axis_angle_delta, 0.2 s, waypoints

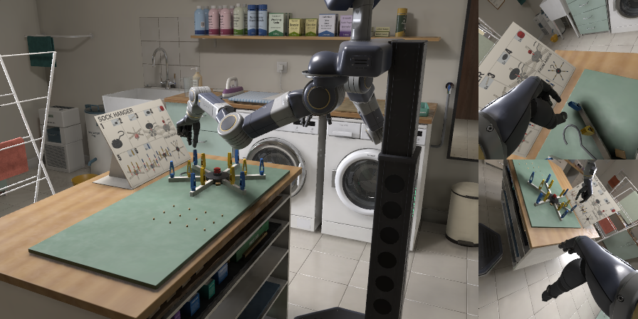R 270 -405 171, 0 1 -100, 71 71 1, 96, tips 15 -12 123, 21 106 124, 4 106 125, -13 107 122, -28 104 102. L 675 -30 129, 0 0 -100, -85 53 0, 13, tips 15 -27 125, 15 -66 126, 7 -44 74, -10 -40 66, -21 -39 60. Base. Camera -261 1460 603, 42 -86 -30, -90 -44 -1

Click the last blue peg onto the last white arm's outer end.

right position: 0.0 0.3 0.1
left position: 0.0 0.3 0.0; rotation: -0.73 0.69 -0.01 0.4; gripper: 1.3; thumb: 0.0 0.1 0.0; index: 0.0 0.1 0.0; middle: 0.0 0.0 -0.1; ring: 0.0 0.0 -0.1; little: 0.0 0.0 -0.2
base: 0.0 -2.0 0.0
